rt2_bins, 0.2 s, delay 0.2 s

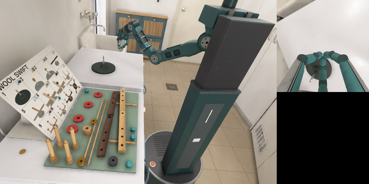R 512 457 142, 26 16 -95, -79 -53 -31, 5, tips 0 -10 153, 9 5 152, -9 5 152. Base. Camera -742 557 621, 79 -19 -58, -15 -98 12

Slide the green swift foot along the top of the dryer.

0 125 138 128 128 128 132 247 128 128 128 128 128 128 128 128 128 128 128 128
